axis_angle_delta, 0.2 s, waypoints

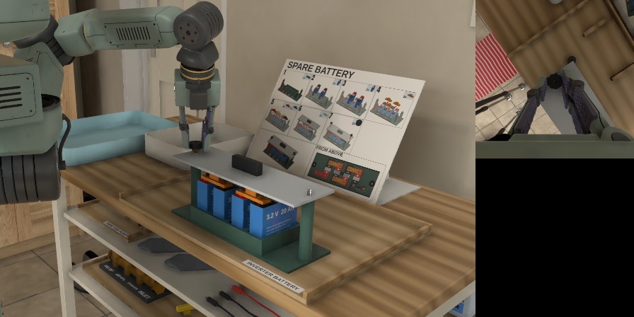R 586 15 163, 20 29 -94, 82 -57 0, 26. Base. Camera -85 -820 471, 65 69 -31, 73 -68 2

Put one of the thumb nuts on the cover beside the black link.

position: 0.0 0.0 -0.2; rotation: 0.63 -0.50 0.60 0.6; gripper: 1.5
base: 0.0 0.0 0.0
